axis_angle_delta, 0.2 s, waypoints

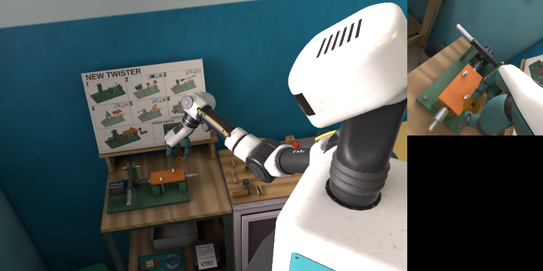R 587 -334 139, -1 1 -100, 62 78 0, 12, tips 15 29 124, 15 66 125, 7 45 63, -11 43 56, -22 42 51. Base. Camera -39 363 911, 48 -65 -59, -83 -55 -7

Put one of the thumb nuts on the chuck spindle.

position: 1.6 2.0 -0.6; rotation: -0.02 -0.11 0.99 4.5; gripper: 0.0; thumb: 0.1 1.2 -0.3; index: 0.1 -1.1 -0.3; middle: 0.0 0.0 0.0; ring: 0.0 0.0 0.0; little: 0.1 0.0 0.1
base: 0.0 0.0 0.0
